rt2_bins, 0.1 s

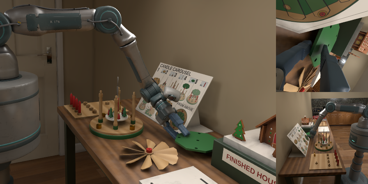R 628 -421 34, 4 -85 -53, 2 -53 85, 30. Base. Camera -234 -1080 481, 64 72 -25, 75 -66 5

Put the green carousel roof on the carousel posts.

0 128 128 128 128 128 128 254 128 128 128
